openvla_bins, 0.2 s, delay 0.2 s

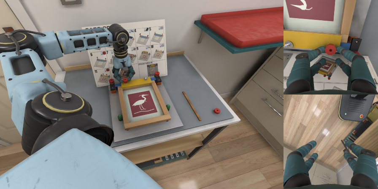R 429 334 217, 0 64 77, -78 -49 40, 70, tips 19 -43 131, 19 43 131, -19 43 131, -19 -43 131. L -91 -90 663, 0 64 77, -95 23 -20, 24, tips 19 20 131, 19 -20 131, -19 -20 131, -19 21 131. Base. Head 46 50. Camera 534, 0 -64 -77

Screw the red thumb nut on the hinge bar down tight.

128 128 128 128 128 128 160 128 128 128 128 128 128 128 128 128 128 128 128 134 129 127 129 181 192 16 128 127 127 128 136 127 128 131 126 128 124 126 128 128 128 128 128
